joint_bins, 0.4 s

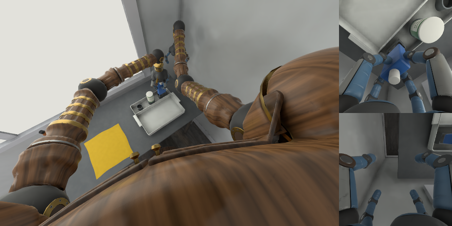R joints -2 48 23 60 -18 -105 -79, 836 -374 206, 0 0 -100, 50 86 0, 134, tips 0 -77 179, 77 0 179, 0 77 179, -77 0 179. L joints -1 66 -88 65 68 -82 -8, 686 -172 162, -1 0 -100, -25 97 0, 67, tips 0 41 178, 24 -1 176, 0 -46 178, -24 -1 177. Torso joints 520. Base. Camera 96 -24 941, 38 -15 -91, -36 -93 0

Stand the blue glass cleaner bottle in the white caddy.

128 128 128 128 128 128 128 176 128 128 128 128 128 128 128 128 128 128 128 128 127 126 129 124 129 129 123 68 128 128 128 128 128 128 128 128 128 128 128 128 128 128 128 128
